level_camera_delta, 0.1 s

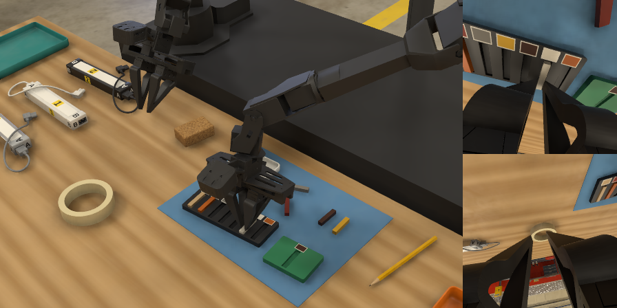R -208 666 989, -35 81 -47, 79 -2 -61, 20. L -33 767 766, -16 97 -20, 79 0 -61, 7. Camera 790, -4 63 78, 100 7 0

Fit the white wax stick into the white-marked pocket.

R500500500500500500499 L500500500500500500515
